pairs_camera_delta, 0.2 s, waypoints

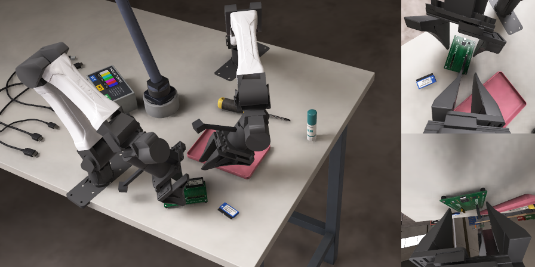R -52 146 1688, 74 42 53, -10 -70 71, 75. L 9 73 1672, -49 71 52, -20 -66 72, 26. Camera 2142, -10 -71 -70

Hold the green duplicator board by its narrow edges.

R: position x=+0 y=+0 z=+0 | L: position x=-10 y=+7 z=+5 rotation rx=+0.4 ry=-0.2 rz=+0.2
